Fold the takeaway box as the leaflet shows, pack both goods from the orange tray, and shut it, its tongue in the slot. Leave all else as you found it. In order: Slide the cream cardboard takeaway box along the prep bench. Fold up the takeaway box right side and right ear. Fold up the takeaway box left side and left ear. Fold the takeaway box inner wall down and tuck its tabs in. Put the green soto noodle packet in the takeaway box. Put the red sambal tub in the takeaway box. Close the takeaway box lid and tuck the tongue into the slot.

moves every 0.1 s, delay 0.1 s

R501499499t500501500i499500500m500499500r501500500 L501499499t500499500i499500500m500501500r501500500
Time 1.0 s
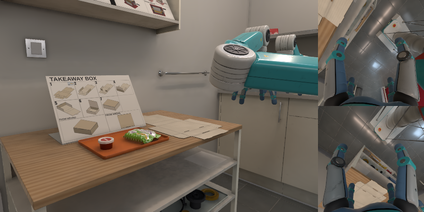C509 R639524484499600501423500437126t500427623i572500623m500572623r428500623e690492530 L585526433500600499578500563126t500573623i573500623m500427623r427500623e546498378

R501499502502496500500t500509500i491500500m500491500r509500500e502495500 L501499502501499500500t500491500i491500500m500509500r509500500
R500499505504489500500t500512500i488500500m500488500r512500500e504488500 L501499506503497500500t500488500i488500500m500512500r512500500e500495499
R500500510507479500500t500511500i489500500m500489500r511500500e508479500 L500499510505495499500t500489500i489500500m500511500r511500500e500491497
R500501514510471501500t500508499i490500499m500490499r510500499e512473500 L500499514506494498500t500492500i489500500m500511500r511500500e500491497
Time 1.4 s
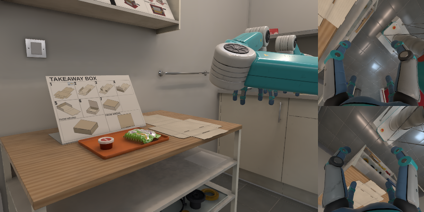C509 R639525486499600505431503428112t500437624i562500624m500562624r438500624e691490530 L586526435500600502576498565112t500563623i563500624m500437624r437500624e546497378

R500502516511466501500t500506500i489500500m500489500r510500500e515469499 L501500519508492498500t500494500i489500500m500511500r511500500e500492499
R500503518512465500500t500505500i489500500m500489500r511500500e514478500 L501501523510489498500t500495500i489500500m500511500r511500500e500494501
R500502519513464500500t500505500i488500500m500488500r512500500e512491503 L501501525511489498500t500495500i489500500m500511500r511500500
R501502518513464500500t500507500i489500500m500489500r511500500 L501502526511489498500t500494500i489500500m500511500r511500500
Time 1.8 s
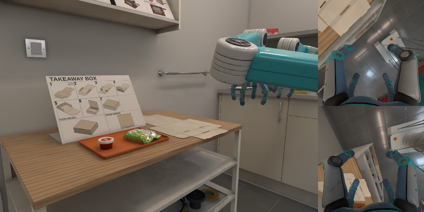C509 R639526494493598520474518405092t500445623i550500623m500550623r450500623e697479530 L586527444502599515566487574092t500555624i550500623m500450623r450500623e547494378

R501503519512464500500t500508500i489500500m500489500r511500500 L502502527511488498500t500492500i489500500m500511500r511500500
R500503519512464500500t500508500i495500500m500495500r505500500 L502502527512488498500t500491500i495500500m500505500r505500500
R500503519512464501500t500508500i495500500m500495500r505500500 L501502526512488498500t500491500i495500500m500505500r505500500
R501503518513464501500t500509500 L501502526511488497500t500491500i496500500m500504500r504500500
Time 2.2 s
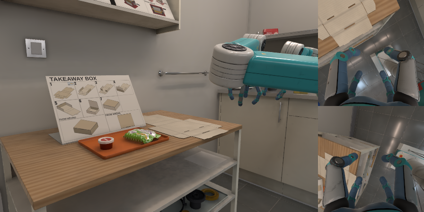C509 R638528502478593530526535410072t500455623i540500623m500540623r460500623e703481533 L586529457501595532552472581072t500545624i540500624m500460624r460500624e546496381

R501503519513464500500t500503500i493500499m500493499r507500499e528504510 L502502527511488497500t500498500i493500499m500507499r507500499
R501502520513464500500t500510498i481500495m500481495r519500495 L502502527512488498500t500490497i482500495m500518495r518500495
R501502519512464500500t500503499i497500499m500497499r503500499 L501502525511489498500t500496499i496500499m500504499r504500499
R501503519512464500500t500502500i505500501m500505501r495500501 L502502523510490498500t500498500i505500501m500495501r495500501
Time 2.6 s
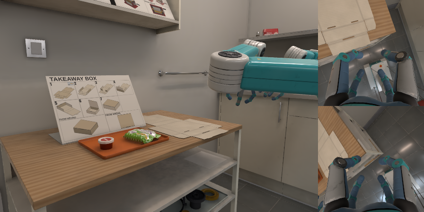C509 R638530511461587531566550444051t500464623i528500621m500528621r472500621e715483538 L586530469498588547536457583051t500536622i529500621m500471621r471500621e547500386

R500503519512465501500 L501502520509491499500i509500502m500491502r491500502
R500502518512466501500 L501501516507492499500
R501500514510473500500r498500500 L501500512505494499500
R501500510506483500500 L501499508504496499500
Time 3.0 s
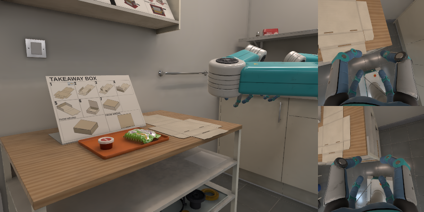C509 R637531519447582522583556493059t500463623i536500623m500536623r464500623e729487540 L587532478493582556524447581059t500537623i536500623m500464623r464500623e547504391

R500499504503491500500 L501499504
R500499501 L500498501501499500500
hold
hold
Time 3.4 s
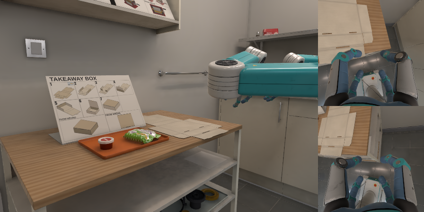C509 R637532521444581519583556505060t500463623i537500623m500537623r463500623e733488541 L587532480492581558521444580060t500537623i536500623m500464623r464500623e548505393

L501498499
hold
R501497499
R501496498 L501497499
hold
L501497499
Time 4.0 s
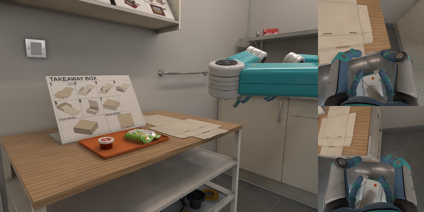C509 R637531520444581519583556505060t500463623i537500623m500537623r463500623e733488541 L587532479492581558521444580060t500537623i536500623m500464623r464500623e548505393

hold
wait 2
B500500504
B500500511
B500500521
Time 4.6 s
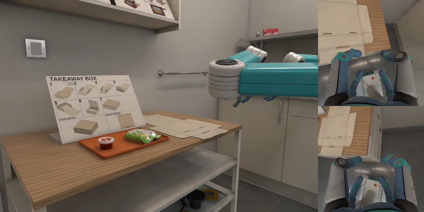C509 R637531520444581519583556505060t500463623i537500623m500537623r463500623e733488541 L587531479492581558521444580060t500537623i536500623m500464623r464500623e548505393

L501498498 B500501529
L500498498 B500502536
R499499499 B500503543
R499499499500499500500 B500504549
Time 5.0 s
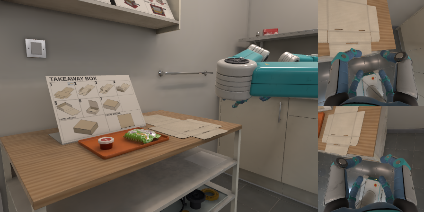C509 R628531516443581514582556513060t500463623i537500623m500537623r463500623e723488545 L582531470486581557513444582060t500537623i536500623m500464623r464500623e550505382

L500499499 B500506555
B500508560
B500510566
B500512569
